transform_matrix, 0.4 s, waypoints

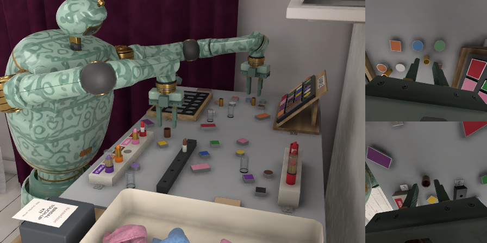R 451 123 50, 1 0 -100, 93 37 1, 40. L 565 580 56, 0 1 -100, 100 7 0, 34. Base. Camera 1199 -889 590, -52 76 -39, 83 56 0
right matrix: -0.367 0.930 0.006 0.451 0.930 0.367 0.000 0.123 -0.002 0.006 -1.000 0.050; gripper: 0.040
left matrix: -0.066 0.998 0.001 0.565 0.998 0.066 0.012 0.580 0.012 0.002 -1.000 0.056; gripper: 0.034
base: 0.000 0.000 0.000

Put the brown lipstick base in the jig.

right matrix: -0.366 0.931 0.006 0.451 0.931 0.366 0.000 0.123 -0.002 0.005 -1.000 0.030
left matrix: -0.066 0.998 0.001 0.565 0.998 0.066 0.012 0.581 0.012 0.002 -1.000 0.057
